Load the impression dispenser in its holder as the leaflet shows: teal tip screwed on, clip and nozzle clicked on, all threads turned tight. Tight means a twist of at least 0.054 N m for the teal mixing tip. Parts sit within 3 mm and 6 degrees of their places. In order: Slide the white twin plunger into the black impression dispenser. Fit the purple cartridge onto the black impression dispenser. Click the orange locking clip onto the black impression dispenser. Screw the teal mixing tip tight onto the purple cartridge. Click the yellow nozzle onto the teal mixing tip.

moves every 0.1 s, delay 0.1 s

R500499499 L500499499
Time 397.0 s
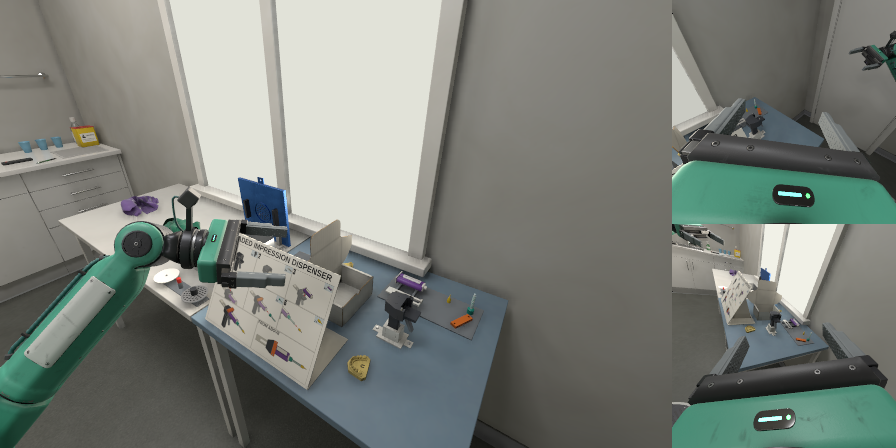C528 R608590285457511590580459543110e604648173 L478577358598517514511517402110e373621295 E511528

B501502500
B505506498
B509512496
B514518495
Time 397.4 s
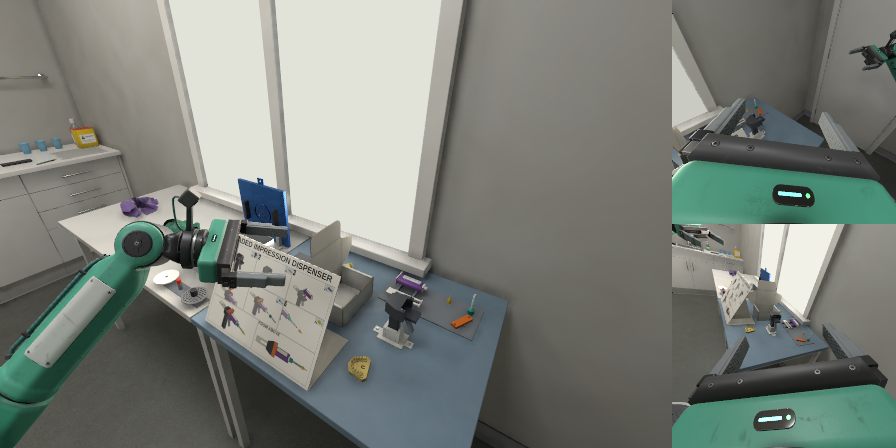C528 R607590285457511590580459543110e604648174 L478577359597517514511517402110e373621295 E511528

B519524494
B524529492
B528535491
B531539489
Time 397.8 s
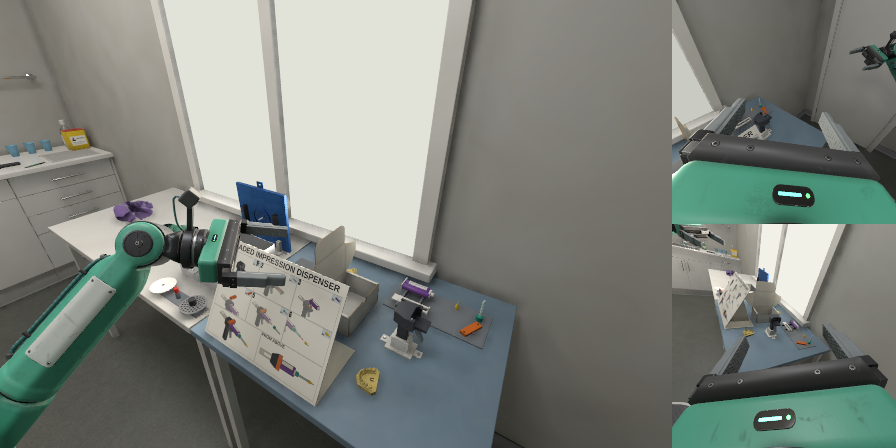C528 R608590285457511590580459543110e606648173 L478577359597517514511517402110e374621293 E511528

B534544488
R498499499 B537547487
B540550487
B542552486
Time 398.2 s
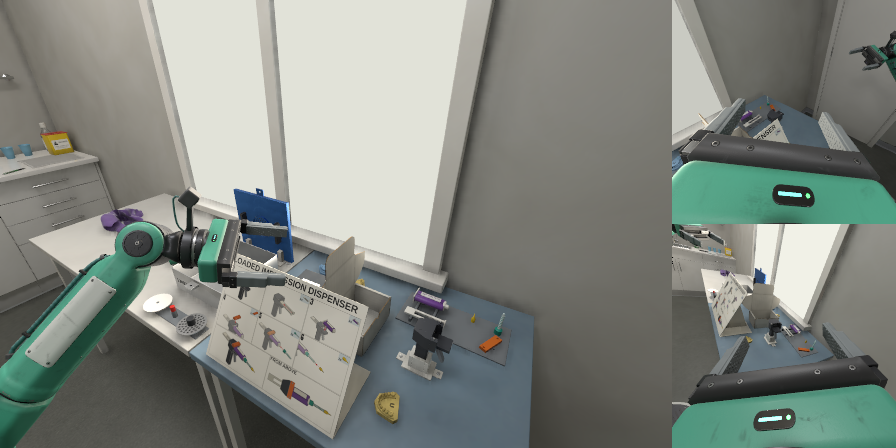C528 R608590285457511590580459543110e607648172 L478577359597517514511517402110e375621292 E511528

B544555485
B545556484
B546557484
B546557484
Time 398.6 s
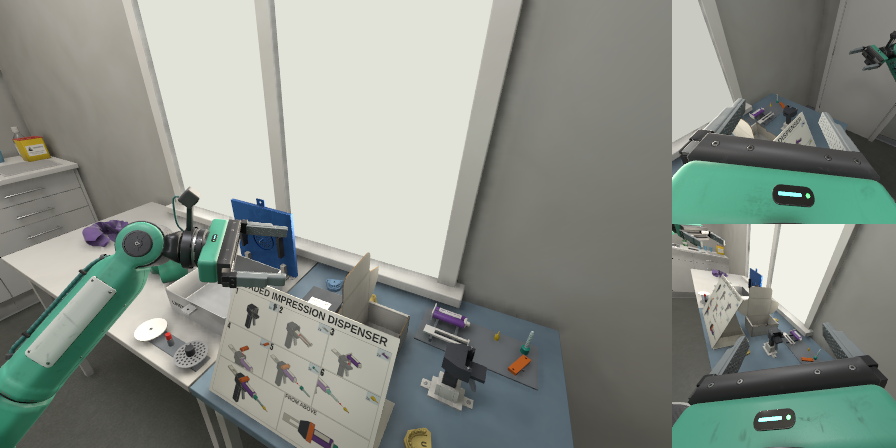C528 R608590285457511590580459543110e607648171 L478577359598517514511517402110e376621291 E511528

B545556485
B543555485
B542553485
B540551486
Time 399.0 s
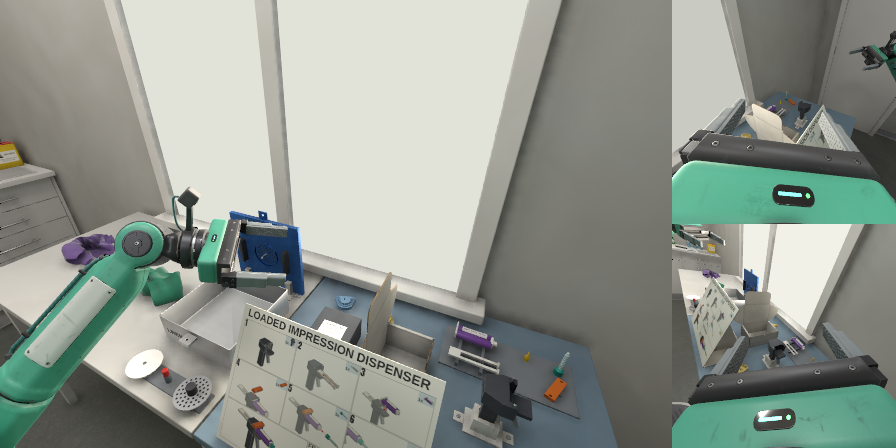C528 R608590285457511590580459543110e607648171 L478577358598517514511517402110e375621291 E511528

B538548487
B535543488
B532539489
B527534491
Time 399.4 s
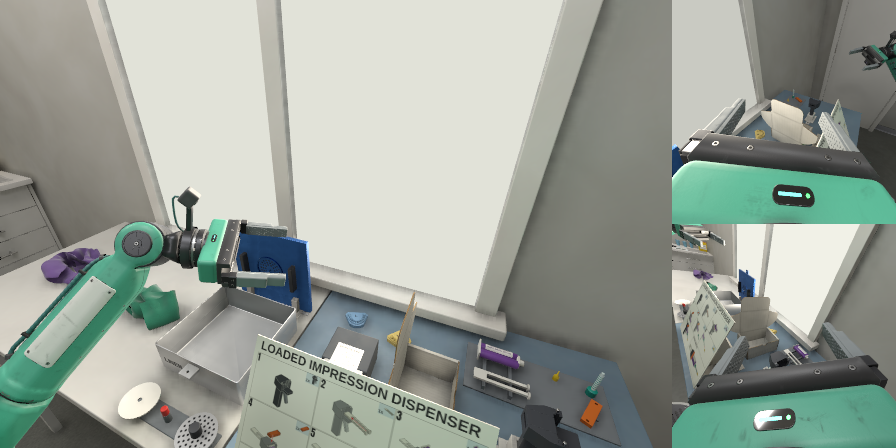C528 R608589285457511590580459543110e607648171 L478578358598517514511517402110e375621292 E511528

B523530492
B519524494
B515519495
B510512496
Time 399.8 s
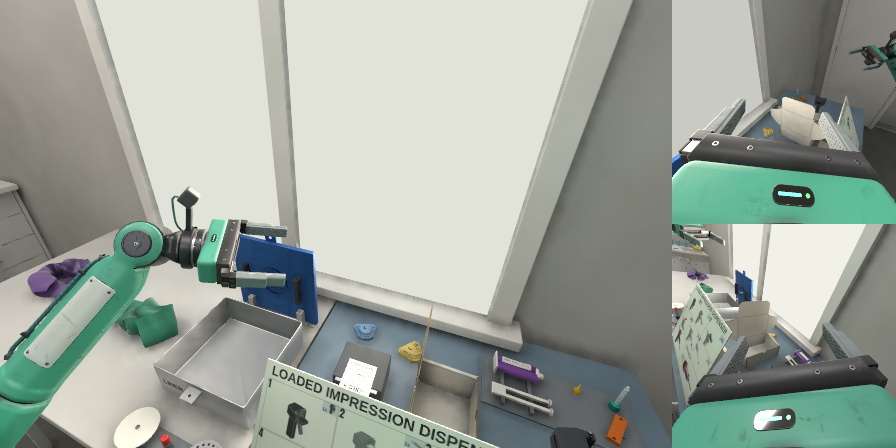C528 R608589285457511590580459543110e605648172 L478577358598517514511517402110e375621293 E511528

B505506498
hold
hold
hold
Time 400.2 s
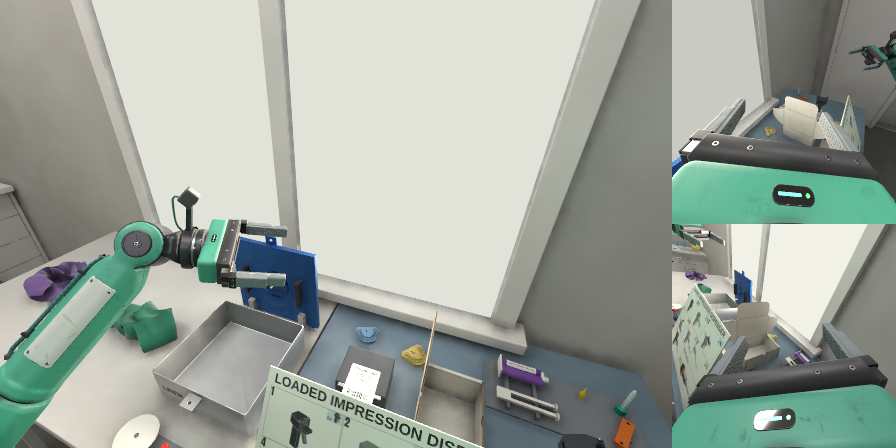C528 R608590285457511590580459543110e604648173 L478577358598517514511517402110e373621294 E511528

hold
hold
E491503
E467512
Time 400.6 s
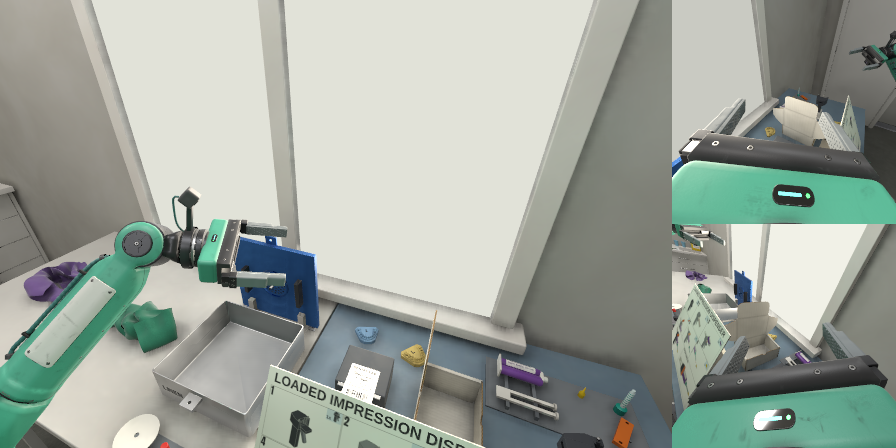C528 R607590285457511590580459544110e604648173 L478577358597517514511517402110e373621294 E511528

E434524
E401536
E377545
E367549
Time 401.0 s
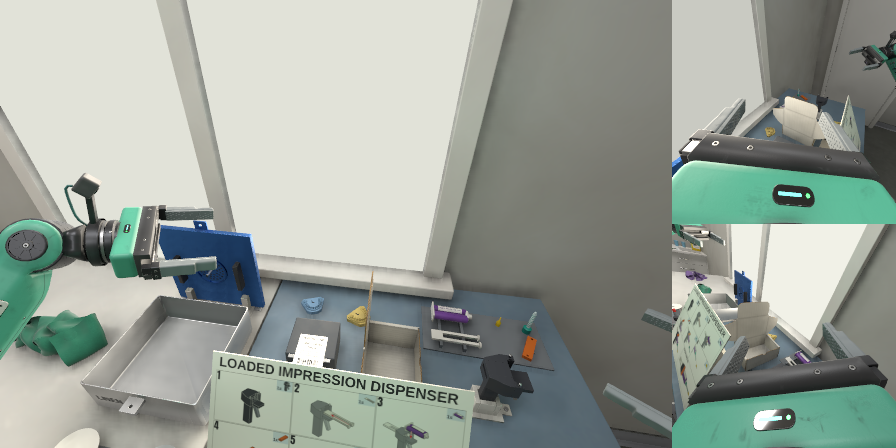C534 R586587313433511574565459564110e615645205 L441575347589517541539517409110e359619256 E495534

E373546
E394538
E428526
hold
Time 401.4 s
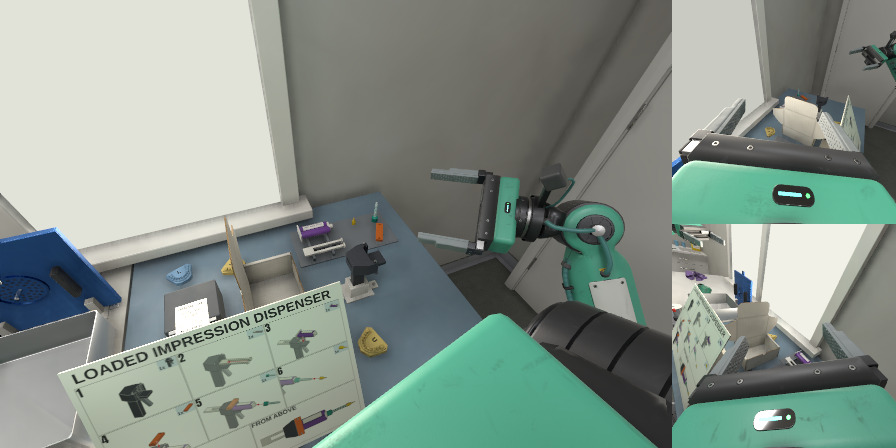C545 R531583346406511531524459588110e609641266 L388570303557517580579517441110e362614183 E465545

hold
hold
hold
hold
hold
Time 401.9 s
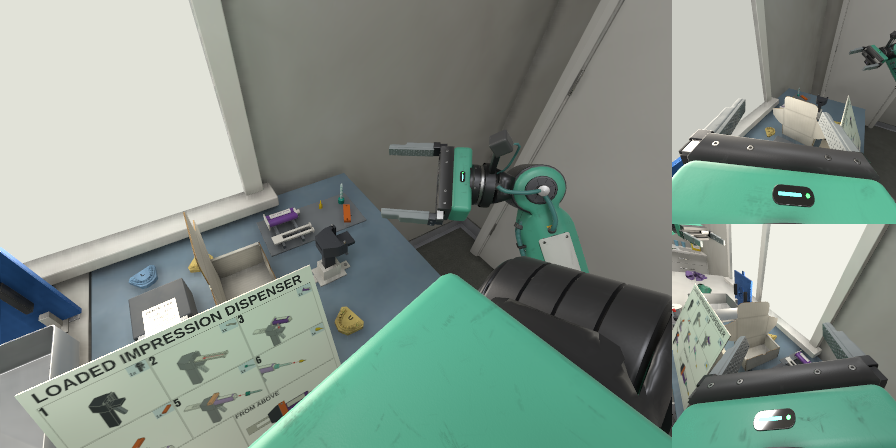C547 R520582348403511522516459590110e605640277 L382569293549517585584517448110e367613171 E460547

hold
R498503502500499499500
R495507506499499497460
R490514513498498493460
R485521519498497490460
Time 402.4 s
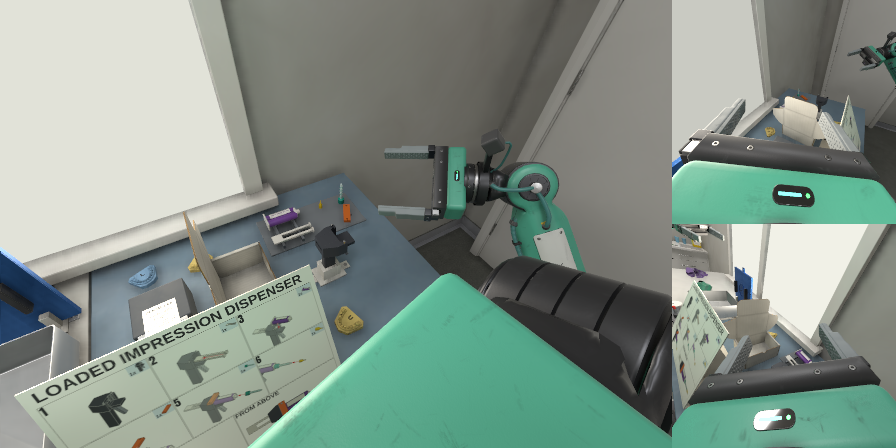C547 R518584351403514521513459590089e606639278 L382569293549517585584517448110e367613171 E460547

R480528525498496488476
R477532529497495486500
R476534531496494484500
R476535532496495484500
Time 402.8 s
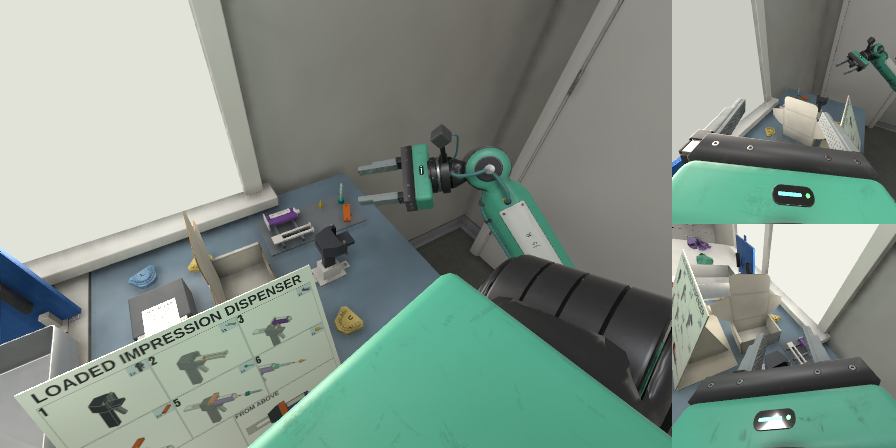C547 R509597362406533513500462592054e611632294 L382569293549517585584517448110e367613171 E460547

R476536531497495484500
R476537530497495484500
R476538530496494484500
R478538529496495484500
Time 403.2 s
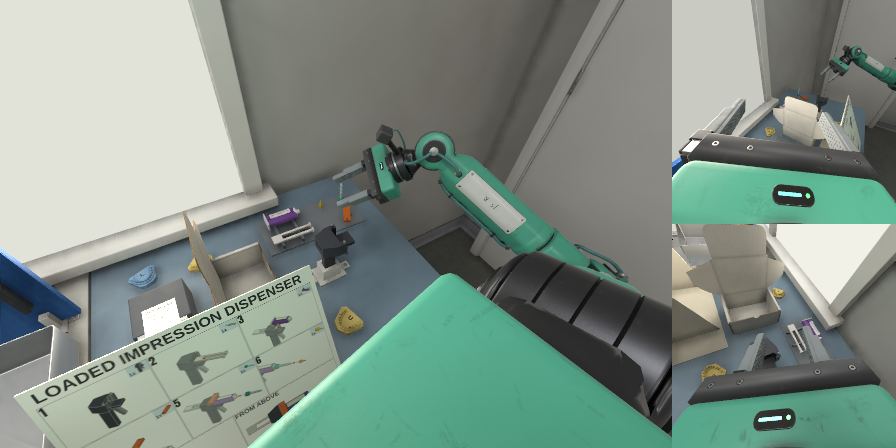C547 R498613375416554504484469594054e611620316 L382569292549517585584517448110e367613171 E460547

R479539528497495484500
R480540526497494483500e465495539
R480542524497494483500
R480543522496494483500
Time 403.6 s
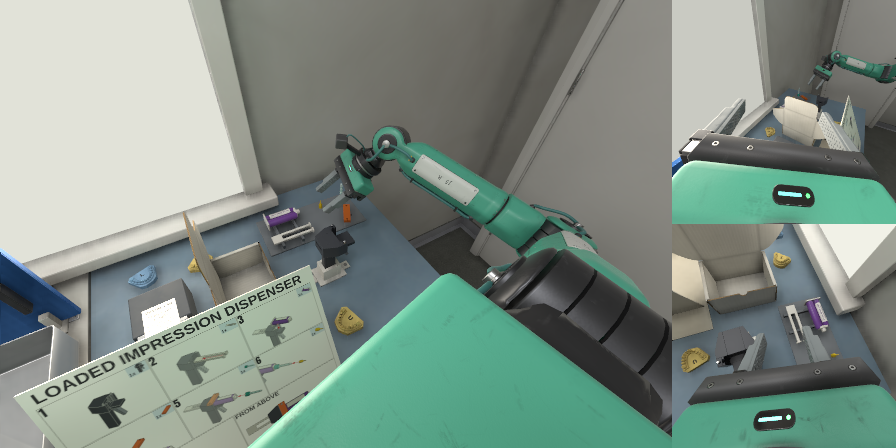C547 R489630388432573494469479593054e601612335 L382569292549517585584517448110e367613170 E460547

R482544521496495484500
R483543519497495484500
R486538515498495486500
R489530512498496488500
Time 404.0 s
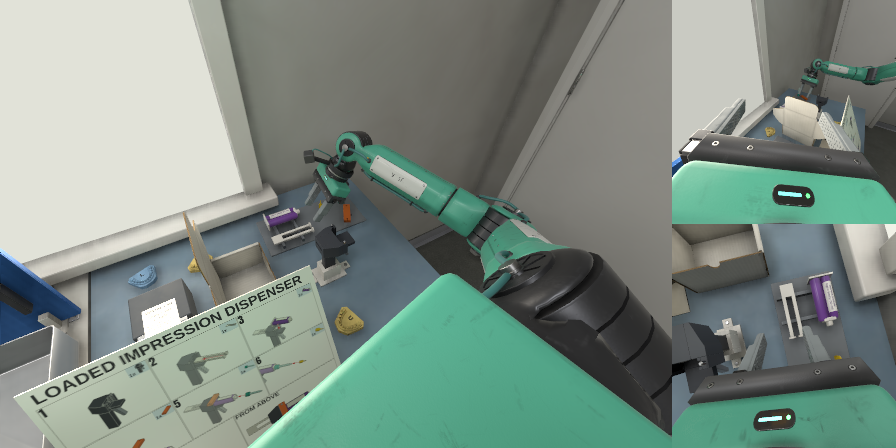C547 R481649397452586484458493591054e582615346 L382570292549517585584517448110e367613170 E460547

R494521508499497492500
R496512504499498495500
R499505501
hold
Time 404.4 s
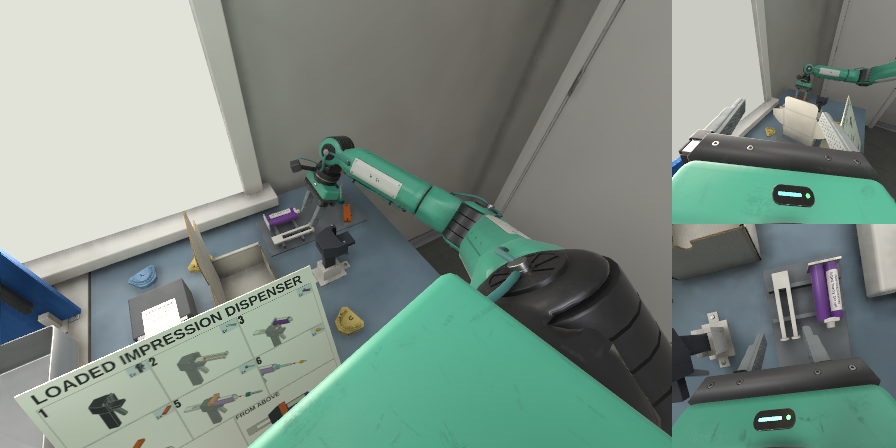C547 R479658400462590480454500589054e570616350 L382569292549517585584517448110e367613170 E460547

hold
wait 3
R501498499
hold
hold
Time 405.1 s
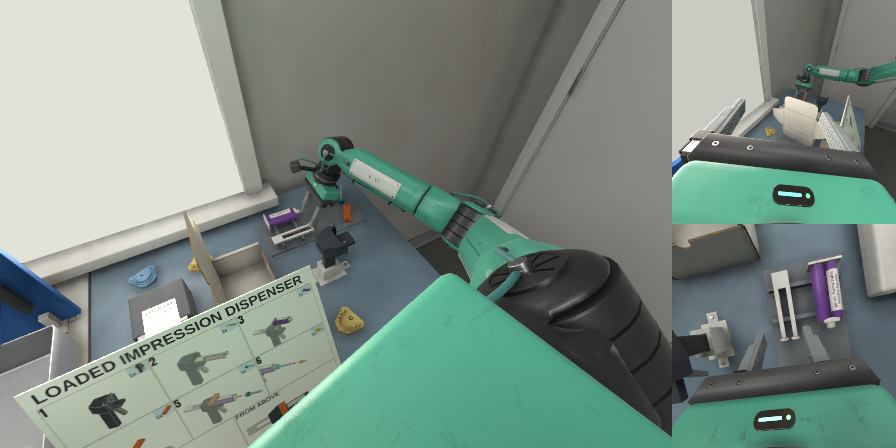C547 R479658400462590481455500589054e570616350 L382570292549517585584517448110e367613170 E460547

hold
R498502499
R495507499501500500500
R492513499
R492519499
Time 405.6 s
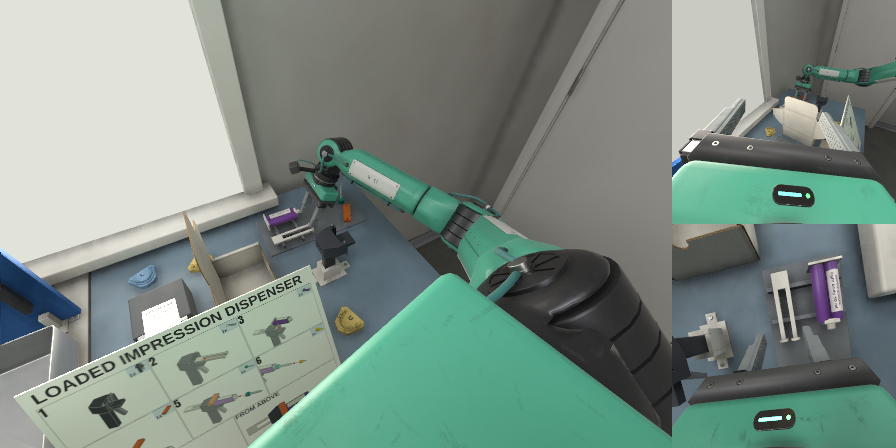C547 R478659400462591481454500589054e569617350 L382569292549517585584517448110e367613170 E460547

R495522499e488510496
R498521499e491510495
R500516499
R501510499
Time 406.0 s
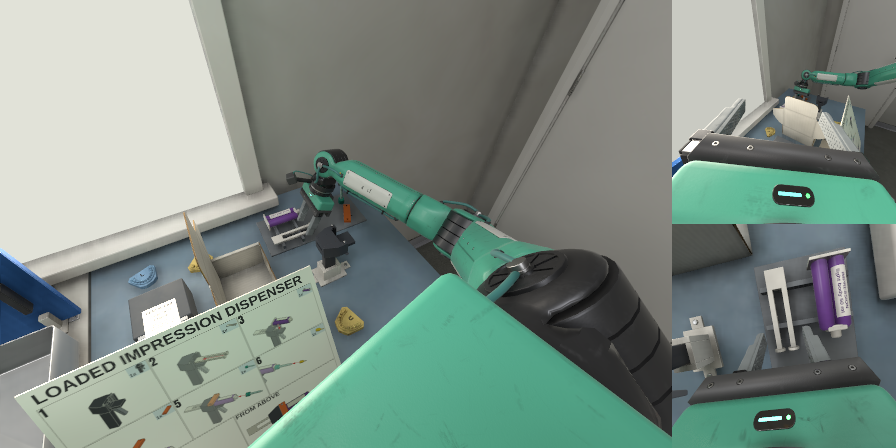C547 R475668400462591481454500589054e566620348 L382570292549517585584517448110e367613170 E460547

R501504499
hold
hold
R501499500500499500497
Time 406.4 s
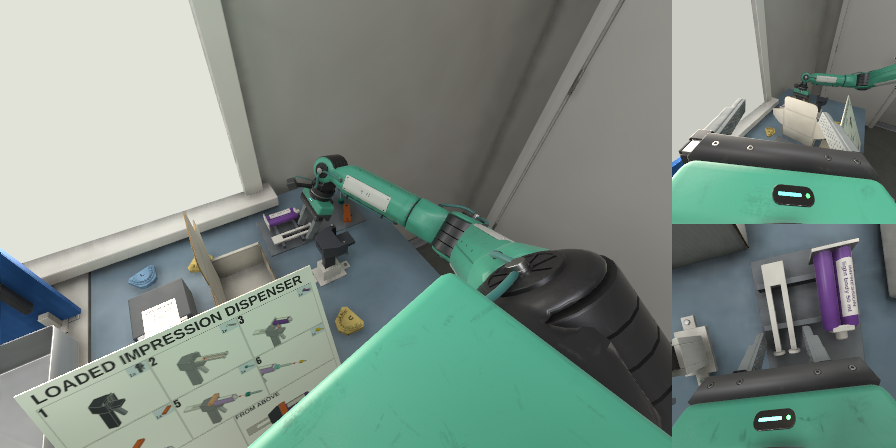C547 R475671400462591481455500589054e565621347 L382569292549517585584517448110e367613170 E460547

R501499500500499500496
hold
R500499499500501500497
hold
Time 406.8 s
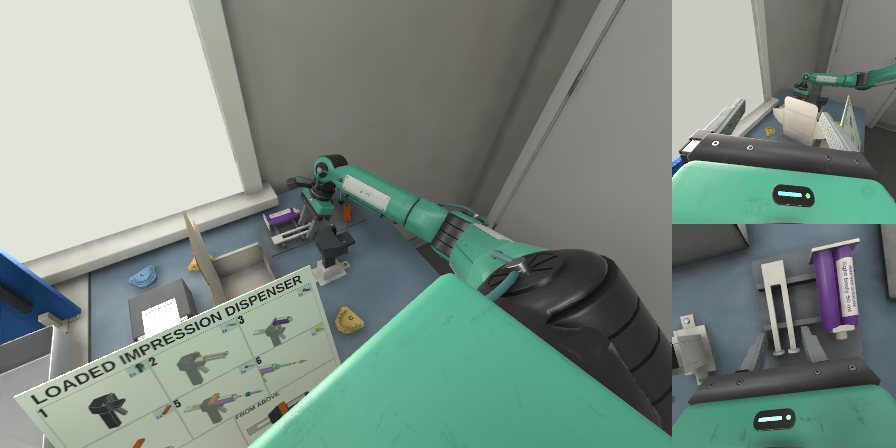C547 R475671400462591481454500589050e565621348 L382569292549517585584517448110e367613170 E460547

R501499499501500500497
hold
R501499499500500500497
hold
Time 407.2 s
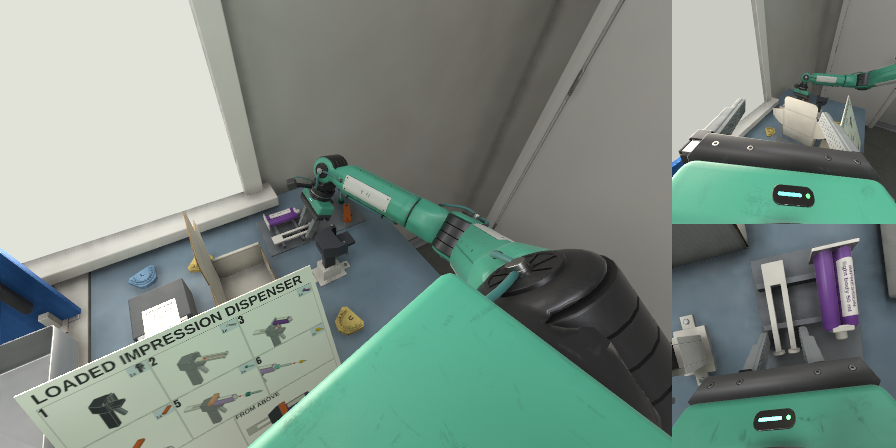C547 R475671400462591482454499589044e565621347 L382569292549517585584517448110e367613170 E460547

R500498499500500500497
hold
R501499500500500500497
hold
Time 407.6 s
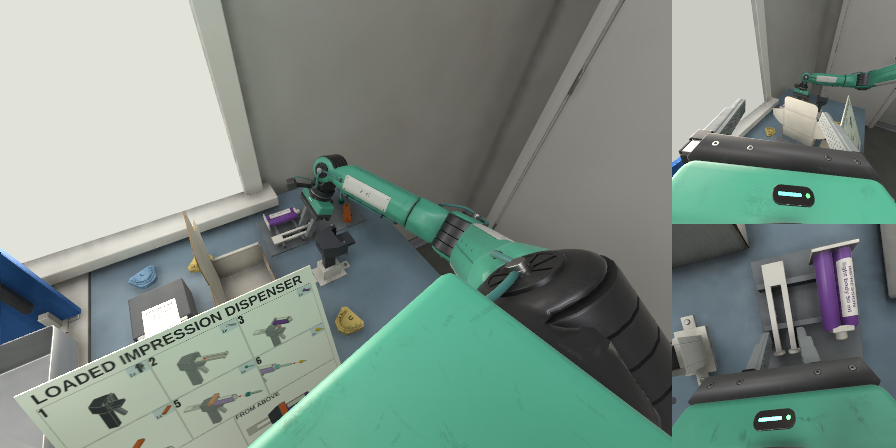C547 R475671400462591481454499589038e565621347 L382569292549517585584517448110e367613170 E460547

R500499499500500500497
hold
R500499499500500500497
hold
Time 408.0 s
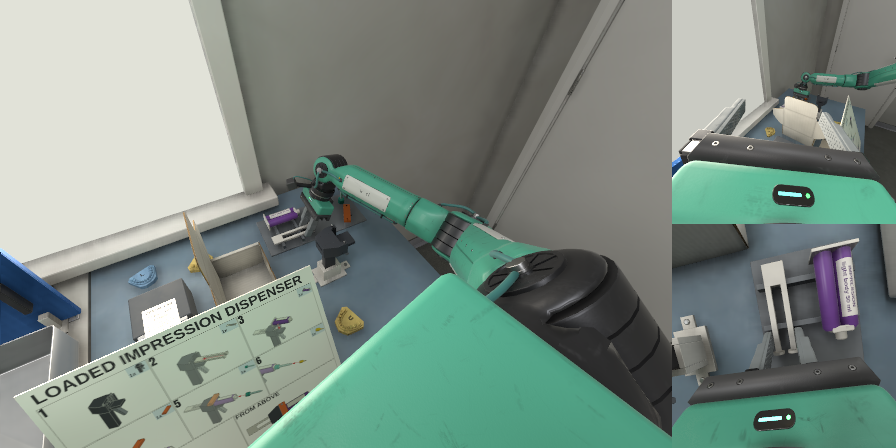C547 R475671400463591481454500589032e565621348 L382569292549517585584517448110e367613170 E460547

R501499499500500500497
hold
hold
R501499499500500500496
R501499499500500500508
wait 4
R501493500
R504485500
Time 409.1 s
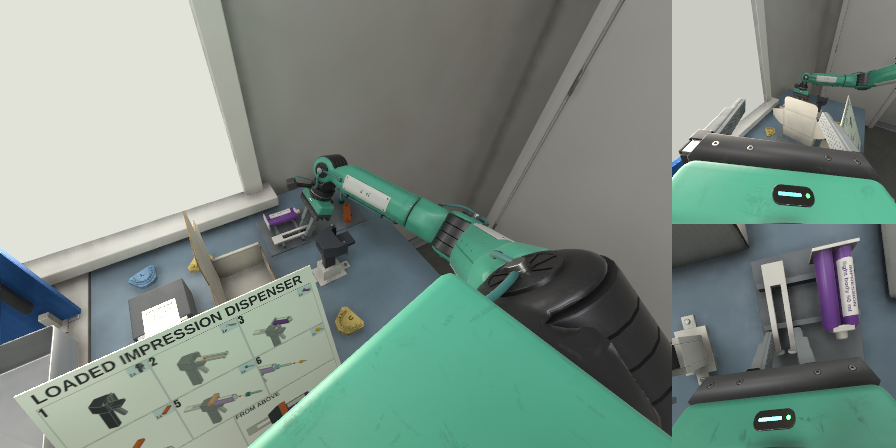C547 R475671400463591481454500589029e565621348 L382569292549517585584517448110e367613170 E460547

R514475501
R526469502
R537468503
R545470503
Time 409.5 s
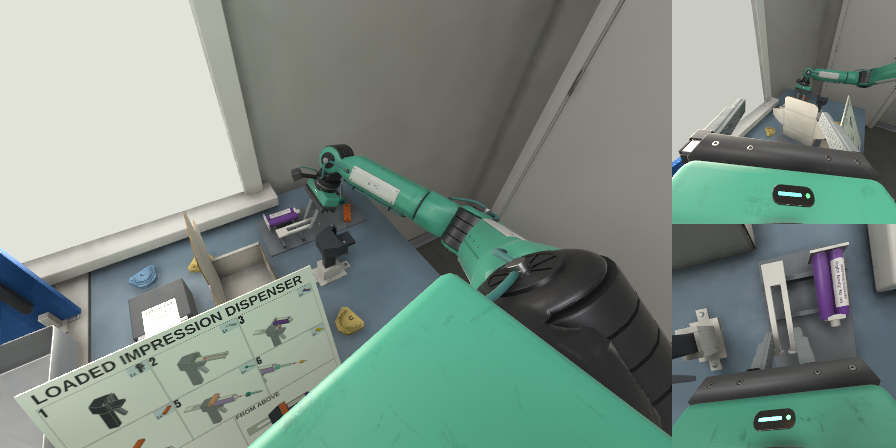C547 R481662401463591481454499589029e571617349 L382569292550517585584517448110e368613170 E460547

R549473502e536484495
R549474500
R549476496
R549476492
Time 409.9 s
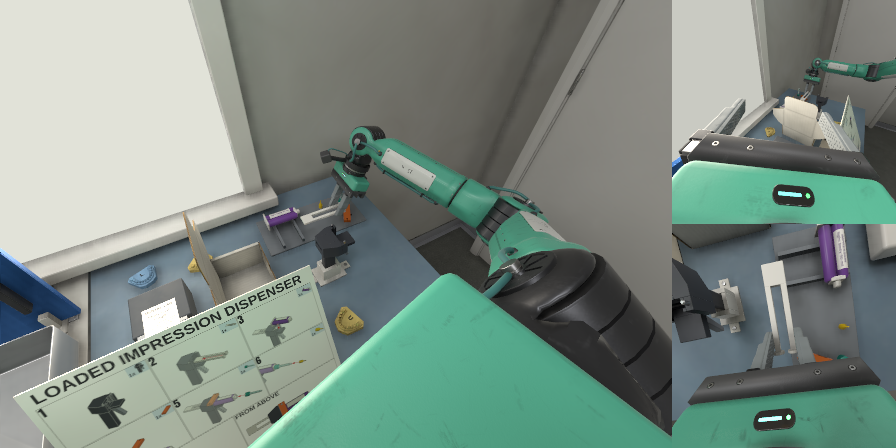C547 R500650402462591481454499589029e587609347 L382569292550517585584517448110e367613170 E460547

R547478484
R543480476
R532488467500499500500e540465481
R519496462499498500500
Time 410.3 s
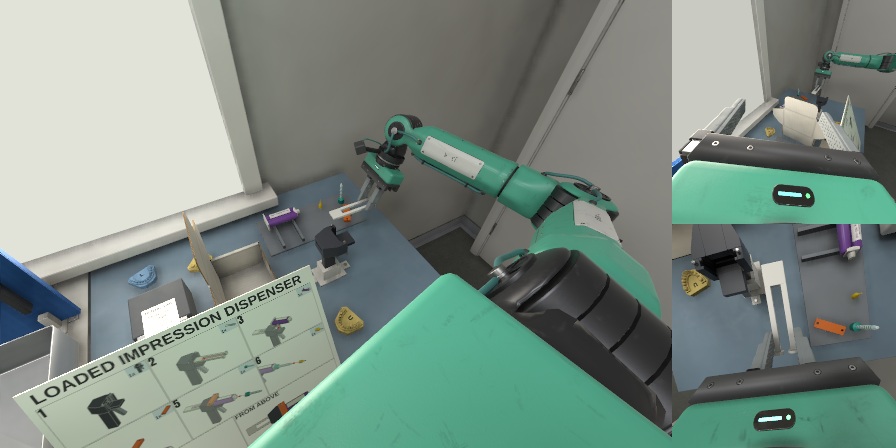C547 R520641396463591482454499589029e607595341 L382569292550517585584517448110e367613170 E460547

R508502468499498500500
R503502480499498500500
R501501490
R501500496
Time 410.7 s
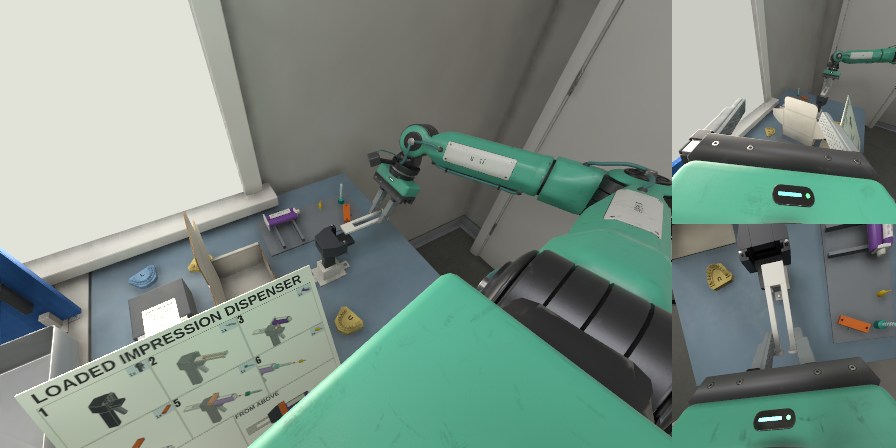C547 R525641384463591480452500588029e617585336 L382570292550517585584517448110e367614171 E460547

hold
hold
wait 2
R498502497501500500504
R495505495
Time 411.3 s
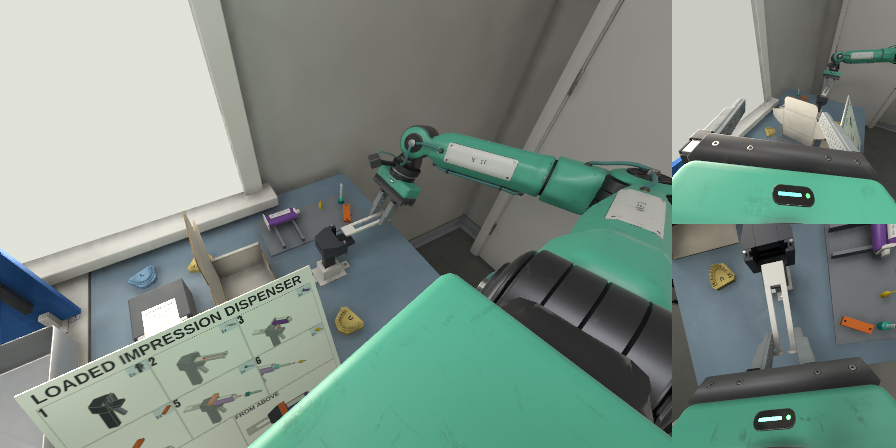C547 R525642383463591479451500587029e617584335 L382570292549517585584517448110e367613170 E460547

R492506493
R490505493501499501500
R490502493
R490500493
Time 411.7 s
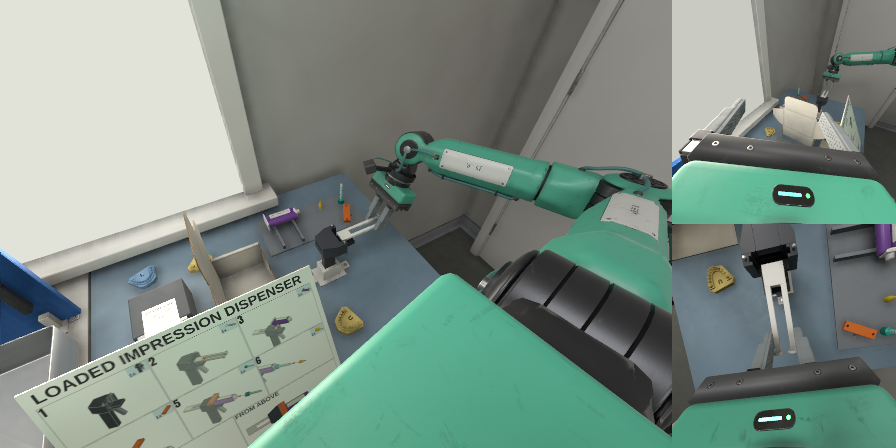C547 R522644381463591480451499587029e616587335 L382570292549517585584517448110e367613170 E460547

R489499492
R486499491
R482499488
R478498487
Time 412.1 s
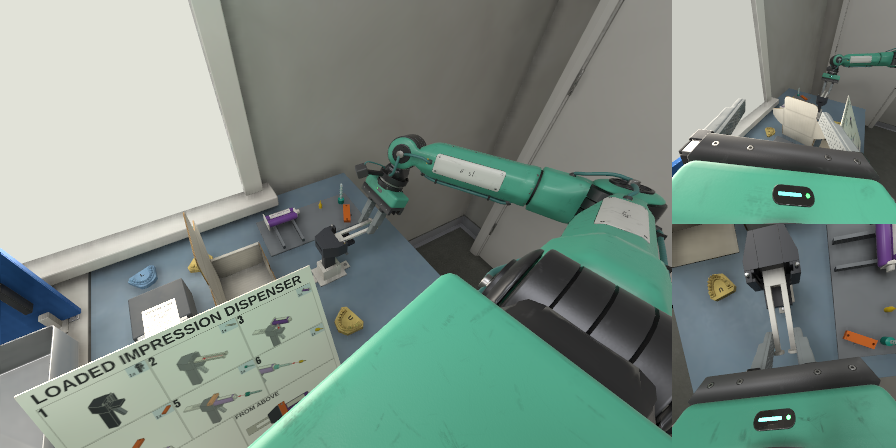C547 R517645378463591480451499587029e614591336 L382570292549517585584517448110e367613170 E460547

R477499486
R478499486
R482499489
R488498492500500500519
